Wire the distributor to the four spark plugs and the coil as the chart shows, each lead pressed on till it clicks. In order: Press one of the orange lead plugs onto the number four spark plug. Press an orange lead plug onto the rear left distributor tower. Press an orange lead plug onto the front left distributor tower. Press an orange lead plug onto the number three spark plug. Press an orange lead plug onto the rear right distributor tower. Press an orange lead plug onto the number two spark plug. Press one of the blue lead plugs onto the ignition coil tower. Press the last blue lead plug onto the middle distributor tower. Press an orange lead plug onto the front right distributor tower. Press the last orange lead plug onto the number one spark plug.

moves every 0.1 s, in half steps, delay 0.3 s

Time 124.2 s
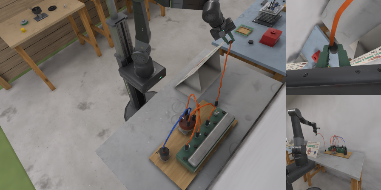C553 R591682457557582499418556489019e476609496

R415546453479482502500
R417546454479482502500
R417548450477482500500
R422550444476482502500
R428550436475484503500
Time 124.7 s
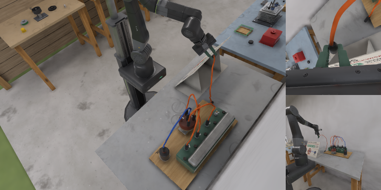C553 R568694444558581494423552463019e465609500

R434550428474486505500
R438550420474486505500
R441550415475486503500
R442550414475486503500
R442550414474486505500
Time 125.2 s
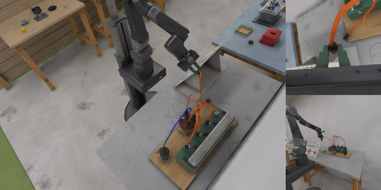C553 R548707427559579485430540441019e468609498

R444550415474486505500
R444550415475486503500
R444550415475486503500
R450550420475486503500
R458548426475486503500
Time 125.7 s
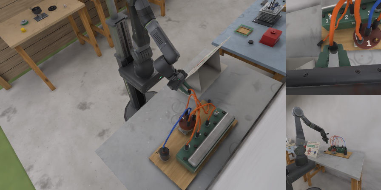C553 R531722401560576474440521423019e476611480

R472542441479488504500
R485534456483490502500
R498524476489494502500
R504516488494498501500
R504508498
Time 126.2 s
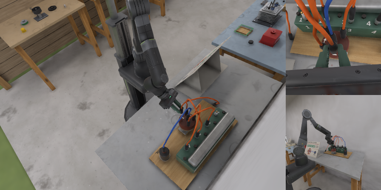C553 R521734384561572467449504414019e478617459

hold
hold
hold
hold
hold
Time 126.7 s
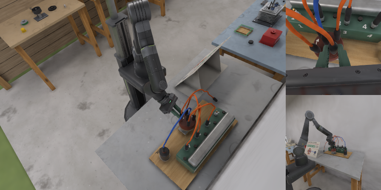C553 R522737382561571465450500413019e478618457

R502506501
R503514500500498500500
R503522500
R502526501
R500528503
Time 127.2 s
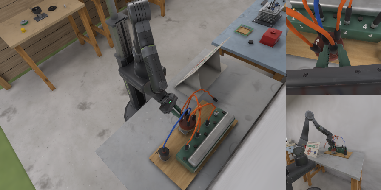C553 R522737382561571465451500413019e479619455

R500526500
R503530500
R506526499
R506524499
hold
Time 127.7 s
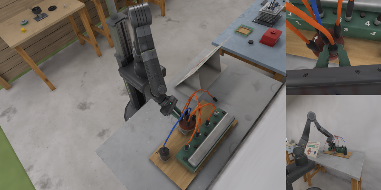C553 R522743382562570465451500413019e479621450

R503508500
R502500501
R502498501
hold
hold
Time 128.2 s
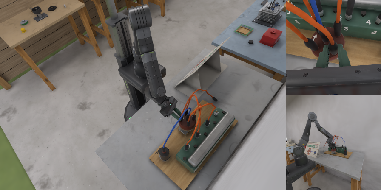C553 R522744382562570465451500413019e479622450

hold
hold
R502498501500500500510
R502498501500500500508
hold
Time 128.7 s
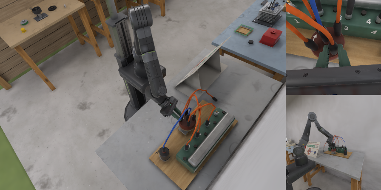C553 R522744382561571465451500413019e480622450

hold
hold
R499500502
hold
hold
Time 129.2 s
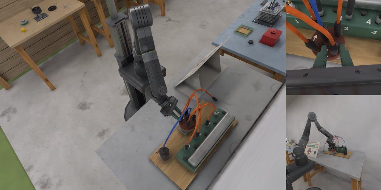C553 R522744382561571465451500413027e480621450

hold
R496494502
R491486506
R489476512501502498500
R487468518504502501500
